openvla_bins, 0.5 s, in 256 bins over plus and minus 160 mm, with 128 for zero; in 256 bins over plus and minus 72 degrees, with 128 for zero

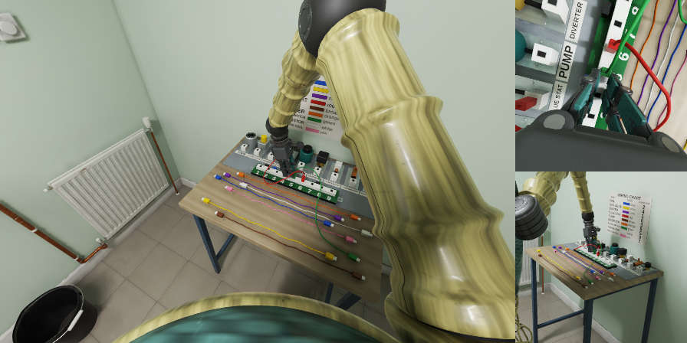R 141 0 898, 29 79 54, -46 61 -65, 15. Base. Camera 683, 0 -72 -69

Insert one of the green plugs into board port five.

128 128 128 128 128 128 59 128 128 128
